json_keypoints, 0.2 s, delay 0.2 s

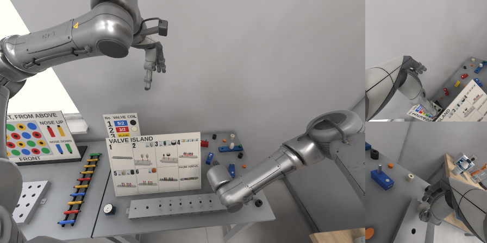R 431 -172 61, 0 0 -100, 15 -99 0, 30, tips 15 27 134, 25 74 135, 7 74 135, -11 44 71. L 570 186 539, 0 0 -100, -100 0 0, 104, tips 9 10 133, 25 -112 135, 6 -113 135, -11 -113 131. Base. Head 11 43. Camera 138 16 768, 71 13 -69, 18 -98 0
{"right": {"points": [431.3, -172.1, 180.6, 427.3, -147.5, 60.5, 435.1, -197.4, 60.6], "thumb": [14.8, 27.3, 133.9], "index": [25.4, 74.2, 135.1], "middle": [6.9, 73.8, 135.3], "ring": [-10.9, 43.5, 70.9]}, "left": {"points": [570.2, 185.6, 659.2, 508.1, 185.6, 539.3, 631.8, 185.6, 539.0], "thumb": [8.8, 9.9, 133.1], "index": [24.9, -112.5, 134.8], "middle": [6.5, -112.6, 135.3], "ring": [-11.4, -113.2, 131.3]}, "base": [0.0, 0.0, 0.000], "head": [0.184, 0.753]}

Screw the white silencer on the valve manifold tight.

{"right": {"points": [431.0, -171.2, 180.8, 427.7, -150.6, 60.7, 435.0, -192.8, 60.9], "thumb": [15.8, 31.3, 133.9], "index": [25.4, 70.2, 135.1], "middle": [6.9, 68.8, 135.3], "ring": [-10.9, 43.9, 70.6]}, "left": {"points": [570.3, 185.6, 659.1, 508.3, 185.6, 539.2, 632.0, 185.6, 539.0]}}
